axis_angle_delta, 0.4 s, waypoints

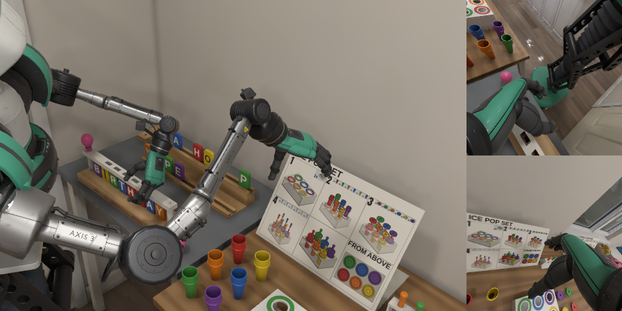R 622 -51 402, 13 11 -99, 99 -4 12, 96, tips 15 -12 123, 21 106 124, 4 106 125, -13 107 122, -28 104 102. L 251 288 164, -70 21 -68, -13 90 42, 58, tips 15 -10 124, 23 -83 125, 6 -83 125, -10 -40 66, -21 -39 59. Base. Camera 253 -845 993, 22 81 -54, 97 -25 2

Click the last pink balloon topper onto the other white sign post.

right position: 0.0 0.0 0.0
left position: 5.7 -5.5 -0.6; rotation: -0.47 -0.34 -0.82 44.7; gripper: 5.8; thumb: 0.1 -0.1 0.0; index: 0.0 0.1 0.0; middle: 0.0 0.1 0.0; ring: 0.0 0.0 0.0; little: 0.0 0.0 0.0
base: 0.0 0.0 0.0
